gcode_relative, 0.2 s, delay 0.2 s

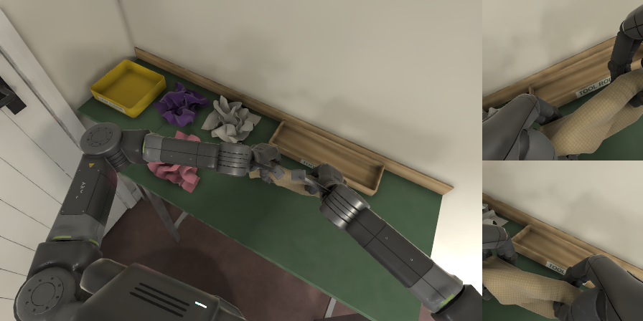R 563 -78 99, 5 29 -96, 100 1 5, 0, tips 16 43 121, 23 57 124, 6 56 123, -10 43 56, -22 42 51. L 568 31 63, 4 -29 -96, -100 0 -5, 17, tips 15 -23 125, 23 -61 125, 7 -51 126, -10 -44 55, -22 -42 51. Base. Camera 164 -59 775, 47 23 -85, 49 -87 4

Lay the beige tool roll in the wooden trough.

T1 G91 G1 X18.2 Y-6.0 Z0.7
T2 G91 G1 X18.1 Y-6.4 Z0.7 A0.2 B-0.1 C0.0 S2.8
